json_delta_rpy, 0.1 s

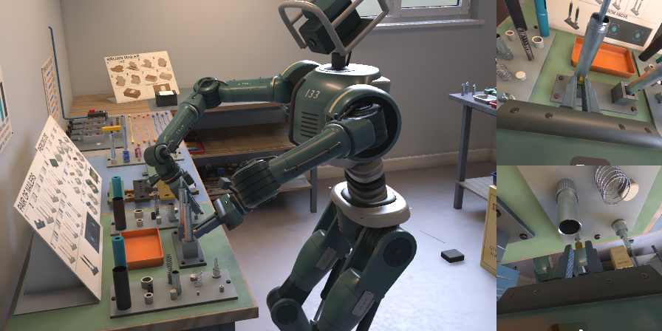R 412 -177 826, -50 0 -87, 0 -100 0, 22. L 436 57 857, 87 0 -50, 0 -100 0, 10. Base. Camera 581 1391 1498, -20 -92 -33, -98 22 -3

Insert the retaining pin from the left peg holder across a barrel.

{"left": {"grip": 0.00}}
